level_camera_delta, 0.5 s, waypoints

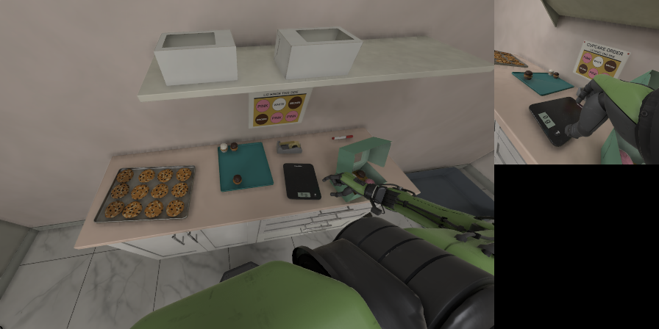R 365 650 356, -47 85 21, -45 -44 78, 35, tips 15 12 124, 15 81 126, 6 43 74, -10 40 66. Base. Camera 765, 0 80 59, 100 0 0

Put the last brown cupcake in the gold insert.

R306504529525524451501t500500500m500500499r500500500
